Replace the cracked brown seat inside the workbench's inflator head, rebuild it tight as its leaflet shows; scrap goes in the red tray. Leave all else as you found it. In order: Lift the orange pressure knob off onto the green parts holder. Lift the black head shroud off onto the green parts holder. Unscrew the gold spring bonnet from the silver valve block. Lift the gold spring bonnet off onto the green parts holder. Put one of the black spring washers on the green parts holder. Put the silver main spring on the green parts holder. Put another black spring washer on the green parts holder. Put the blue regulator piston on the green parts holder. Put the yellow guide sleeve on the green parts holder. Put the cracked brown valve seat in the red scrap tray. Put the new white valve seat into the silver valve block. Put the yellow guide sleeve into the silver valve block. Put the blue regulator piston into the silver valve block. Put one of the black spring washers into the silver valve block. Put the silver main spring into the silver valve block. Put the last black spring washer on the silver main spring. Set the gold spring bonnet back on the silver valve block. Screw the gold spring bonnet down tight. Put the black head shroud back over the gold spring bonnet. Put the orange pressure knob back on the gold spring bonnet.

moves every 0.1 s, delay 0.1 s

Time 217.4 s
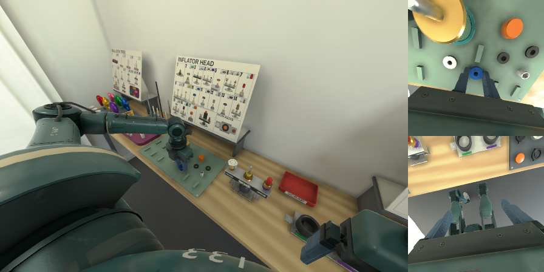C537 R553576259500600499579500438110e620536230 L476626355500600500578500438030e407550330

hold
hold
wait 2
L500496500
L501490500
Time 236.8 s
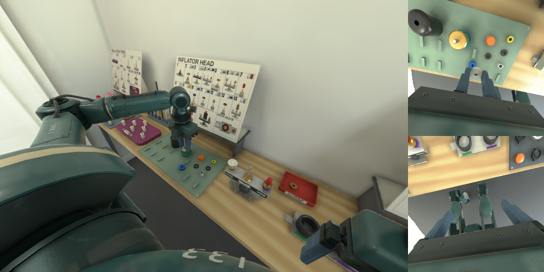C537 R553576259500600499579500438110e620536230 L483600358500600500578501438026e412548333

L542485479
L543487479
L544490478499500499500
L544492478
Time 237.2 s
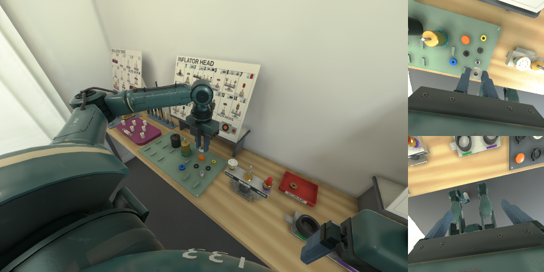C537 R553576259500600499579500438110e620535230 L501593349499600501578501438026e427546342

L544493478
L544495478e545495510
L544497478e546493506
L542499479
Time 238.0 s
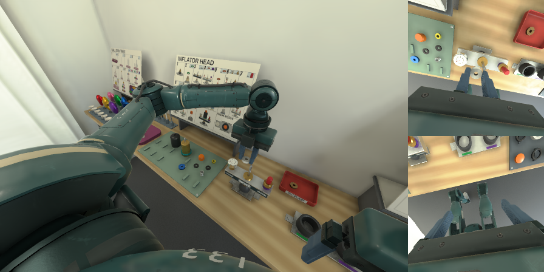C537 R553575259500600500579500438110e620535230 L537589331500600500578500438026e463543348

L504512498
L500509500
L499505500
hold
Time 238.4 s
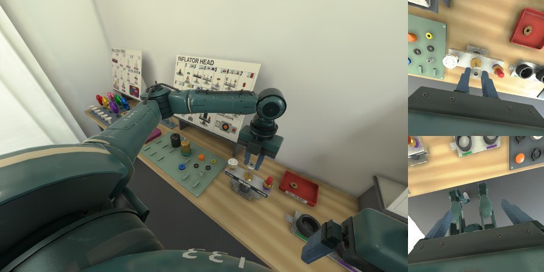C537 R553575259500600499579500438110e620535230 L540593329500600500578500438026e467545348

hold
L500500501
hold
L500502500
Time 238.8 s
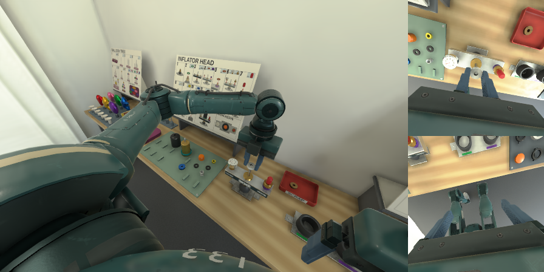C537 R553575259500600499579500438110e620535230 L540594329500600500578500438026e466545348

L500510500
L500518500
L500523500
L500524500
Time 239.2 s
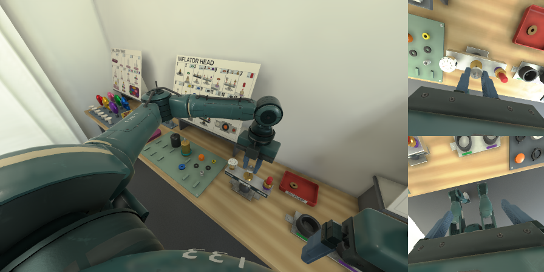C537 R553575259500600499579500438110e620535230 L540599329500600500578500438026e466547348

L500518500
L500510500
L500504500
hold
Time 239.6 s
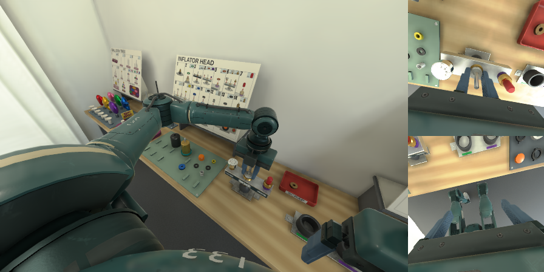C537 R553575259500600500579500438110e620535230 L540606329500600500578500438026e466551348

hold
L500500500
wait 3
L500500500500500500512
hold
hold
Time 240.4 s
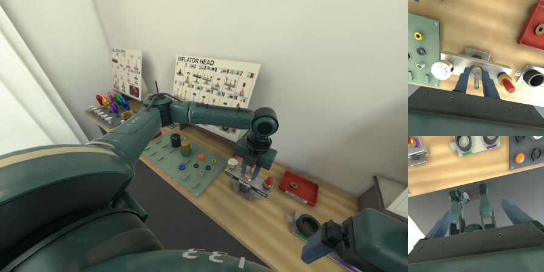C537 R553575259500600499579500438110e620535230 L540606329500600500578500438034e466551348

hold
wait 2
L500491500
L500481500
L500469500
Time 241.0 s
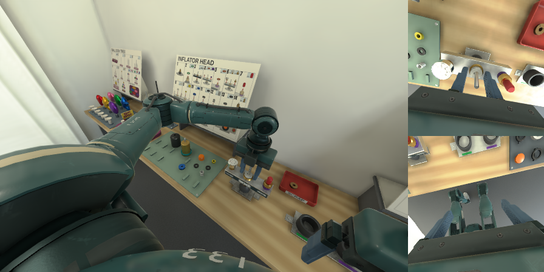C537 R553575259500600499579500438110e620535230 L540604329500600500578500438038e466551348

L499463501
L493472508
L485487517500500500492
L477498527
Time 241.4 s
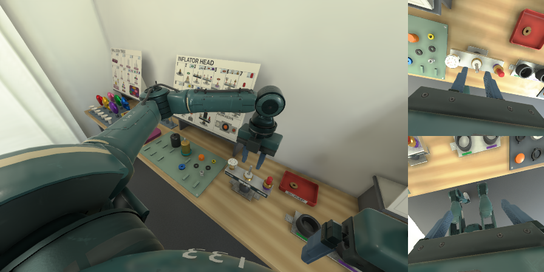C537 R553575259500600500579500438110e620535230 L539591331500600500578500438038e465545348

L472503534
L469509537e466502498
L469514536e468501498
L471520534e470507496
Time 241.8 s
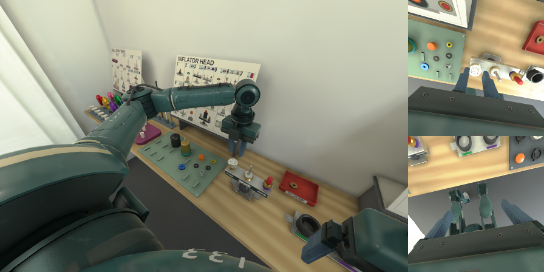C537 R553575259500600500579500438110e620535230 L527592344500600500578500438030e452546348

L473525532e477510496
L477532528e481510496
L481537522
L487537515
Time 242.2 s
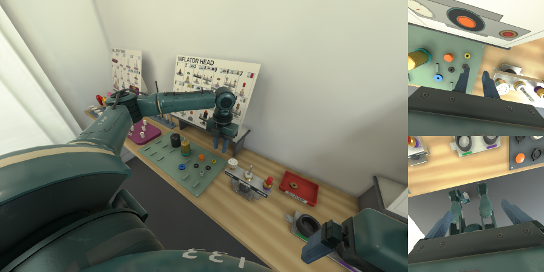C537 R553575259500600499579500438110e620535230 L516603358500600500578500437030e441549347

L492533509
L497525504
L499518502
L500509501
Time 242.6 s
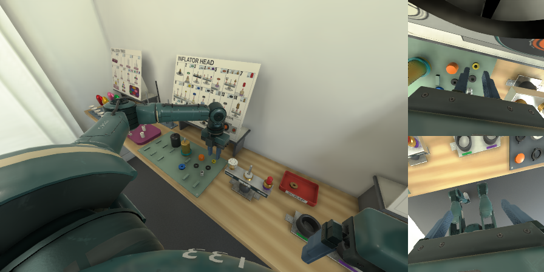C537 R553575259500600499579500438110e620535230 L512617362500600500578500438030e438554346

L500503500
hold
hold
L500509500
L500518500
